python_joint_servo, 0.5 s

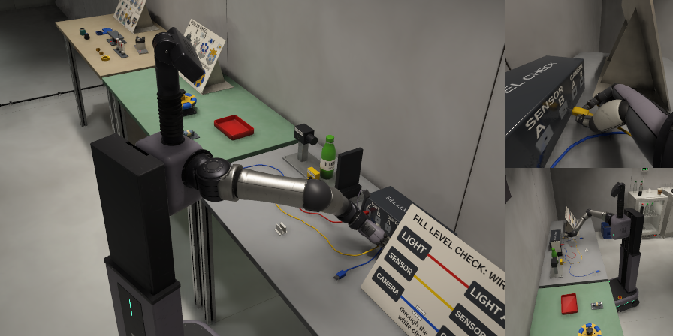R joints 99 65 42 91 31 70 6, 521 -488 47, 69 -28 -67, -38 -93 0, 3, tips 13 29 104, 13 51 105, 5 38 53, -9 36 47. Torso joints 787. Base. Camera -745 -1107 1176, 60 59 -54, 70 -71 1
arm.servo_j([1.731, 1.133, 0.737, 1.580, 0.534, 1.227, 0.106])
arm.gripper.move(0.003)
arm.move_thumb(0.013, 0.029, 0.104)
arm.move_index(0.013, 0.051, 0.105)
arm.move_middle(0.005, 0.038, 0.053)
arm.move_ring(-0.009, 0.036, 0.047)
torso.move(0.787)
base.move(0.000, 0.000, 0.000)

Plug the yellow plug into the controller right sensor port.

arm.servo_j([1.746, 1.147, 0.727, 1.574, 0.510, 1.158, 0.058])
arm.gripper.move(0.000)
arm.move_thumb(0.014, 0.038, 0.101)
arm.move_index(0.014, 0.041, 0.102)
arm.move_middle(0.005, 0.038, 0.052)
arm.move_ring(-0.009, 0.035, 0.048)
